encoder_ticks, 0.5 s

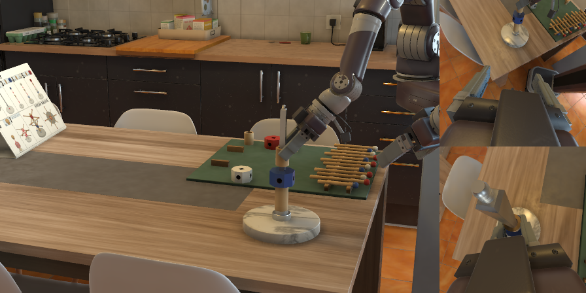R joints -20 18 61 72 83 -29 -45, 549 -124 949, 61 -29 -74, -42 -91 0, 33. L joints 28 39 31 58 -136 -79 47, 516 260 1041, 8 -74 -67, -100 -10 -1, 94. Torso joints 766. Base. Camera 1432 1230 1445, -44 -85 -29, -89 46 -1
1821,2254,2743,2868,2988,1722,1534,33,2370,2493,2403,2707,505,1152,2583,94,766,0,0,2048

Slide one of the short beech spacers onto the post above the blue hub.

1821,2279,2760,2838,2962,1719,1563,0,2369,2495,2402,2705,505,1150,2584,94,766,0,0,2048
